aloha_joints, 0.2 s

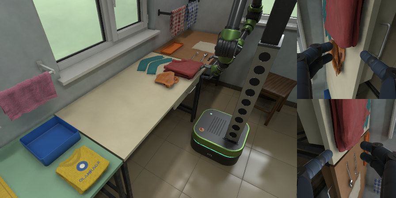R joints -85 -32 96 -25 -64 97, 257 -98 234, 89 0 -46, 46 0 89, 50, tips 0 -34 145, 12 33 147, -12 33 147. L joints -85 -32 96 -25 -63 96, 257 102 233, 89 0 -46, -46 0 -89, 50, tips 0 34 146, 12 -33 147, -12 -33 146. Torso joints 794. Base. Camera -128 1383 979, 46 -63 -62, -82 -57 -3
[-1.480, -0.567, 1.672, -0.445, -1.107, 1.681, 0.39, 0.000, 0.034, 0.146, 0.012, -0.033, 0.147, -0.012, -0.033, 0.146, -1.491, -0.559, 1.670, -0.444, -1.120, 1.688, 0.40, 0.000, -0.034, 0.145, 0.012, 0.033, 0.147, -0.012, 0.033, 0.147, 0.794, 0.000, 0.000, 0.000]

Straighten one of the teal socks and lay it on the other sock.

[-1.488, -0.578, 1.696, -0.425, -1.120, 1.675, 0.40, 0.000, 0.034, 0.146, 0.012, -0.033, 0.147, -0.012, -0.033, 0.146, -1.507, -0.569, 1.693, -0.429, -1.139, 1.691, 0.40, 0.000, -0.035, 0.145, 0.012, 0.033, 0.147, -0.012, 0.033, 0.147, 0.794, 0.000, 0.000, 0.000]
